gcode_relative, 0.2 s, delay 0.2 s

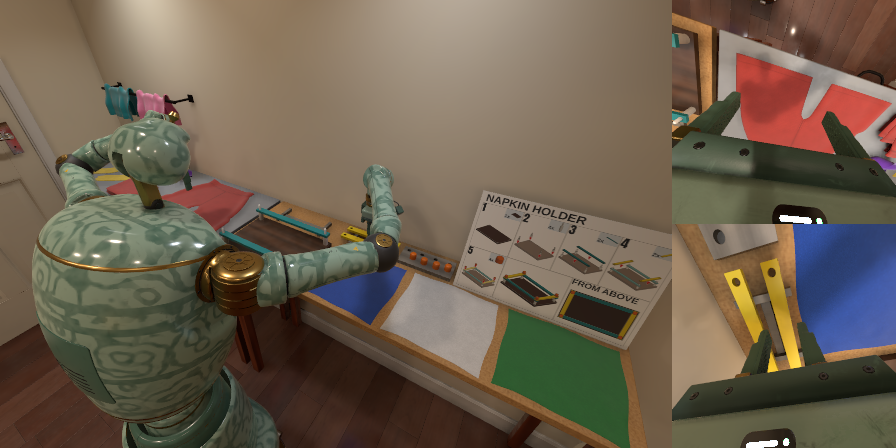R 628 -333 70, 0 1 -100, -100 7 0, 36. L 433 355 190, 0 0 -100, 0 100 0, 110. Base. Camera -167 -610 687, 73 39 -57, 47 -88 0

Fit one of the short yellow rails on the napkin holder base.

T1 G91 G1 X0.4 Y-0.2 Z-3.4
